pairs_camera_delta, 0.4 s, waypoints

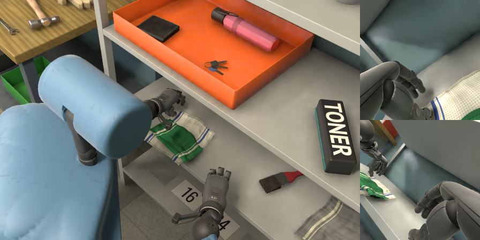R 106 198 1224, 17 8 98, 23 -97 4, 31, tips 17 23 123, 26 70 125, 6 70 125, -15 70 121. L -11 -46 1505, 24 31 92, -48 86 -17, 29, tips 17 -25 123, 26 -70 125, 6 -70 125, -15 -70 121. Camera 1087, 2 -69 -73

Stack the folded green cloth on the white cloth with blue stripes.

R: position x=+0 y=+0 z=+0 rotation rx=+0.0 ry=+0.0 rz=+0.0 grip=+1 thumb thumb_x=+0 thumb_y=+0 thumb_z=+0 index index_x=+0 index_y=+0 index_z=+0 middle middle_x=+0 middle_y=+0 middle_z=+0 ring ring_x=+0 ring_y=+0 ring_z=+1 | L: position x=-2 y=-4 z=+6 rotation rx=-0.1 ry=-0.5 rz=-0.4 grip=+4 thumb thumb_x=-1 thumb_y=+4 thumb_z=+1 index index_x=+0 index_y=+0 index_z=-1 middle middle_x=+0 middle_y=+0 middle_z=+0 ring ring_x=+0 ring_y=+0 ring_z=+0
